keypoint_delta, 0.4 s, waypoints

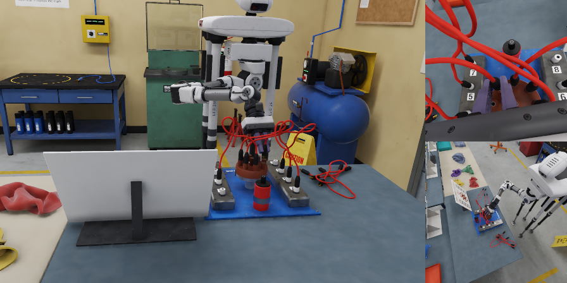R 201 428 1143, 21 74 -63, -95 0 -32, 16. Base. Camera 605, 1 33 94, 100 -4 0

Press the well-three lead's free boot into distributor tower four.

R499513503486498491515498501 B500500500
